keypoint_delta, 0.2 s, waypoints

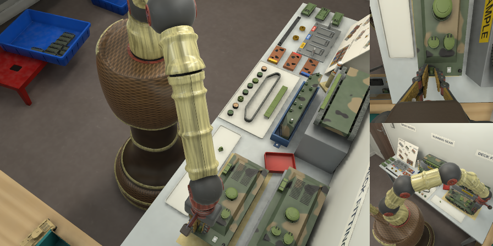R 47 1002 341, -1 100 0, 84 1 -54, 18. Base. Camera 1089, 0 80 59, 100 0 0

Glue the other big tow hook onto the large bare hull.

R501485500 B500500500
